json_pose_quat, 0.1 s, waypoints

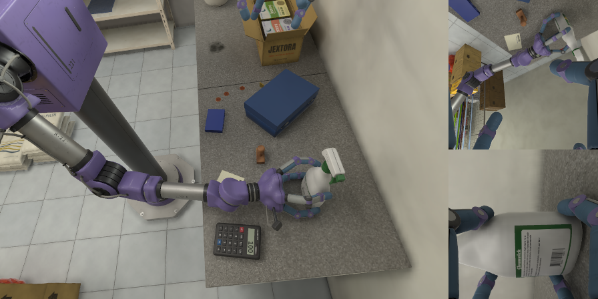R 854 -359 79, 99 14 -7, -15 69 -71, 132, tips 0 -72 180, 82 -3 179, -3 80 179, -69 0 179. L 711 -51 443, -18 -60 -78, 94 13 -32, 113, tips 0 66 179, 144 0 160, 0 -66 179, -144 0 159. Camera 643 -638 803, -9 49 -86, 100 3 -9
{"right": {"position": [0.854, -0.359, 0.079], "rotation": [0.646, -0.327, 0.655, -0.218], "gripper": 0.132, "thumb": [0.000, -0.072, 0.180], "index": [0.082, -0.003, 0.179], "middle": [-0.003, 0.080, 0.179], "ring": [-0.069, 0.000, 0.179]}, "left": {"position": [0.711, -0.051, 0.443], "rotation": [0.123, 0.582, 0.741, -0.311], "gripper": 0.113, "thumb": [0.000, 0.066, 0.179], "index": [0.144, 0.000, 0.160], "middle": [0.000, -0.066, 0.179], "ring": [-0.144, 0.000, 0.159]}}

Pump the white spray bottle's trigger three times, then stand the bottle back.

{"right": {"position": [0.854, -0.359, 0.078], "rotation": [0.645, -0.327, 0.655, -0.218], "gripper": 0.117, "thumb": [0.000, -0.065, 0.179], "index": [0.042, 0.008, 0.174], "middle": [0.005, 0.042, 0.174], "ring": [-0.047, 0.001, 0.175]}, "left": {"position": [0.710, -0.051, 0.443], "gripper": 0.112, "thumb": [0.000, 0.067, 0.179], "index": [0.146, 0.000, 0.157], "middle": [0.000, -0.067, 0.179], "ring": [-0.147, 0.000, 0.157]}}
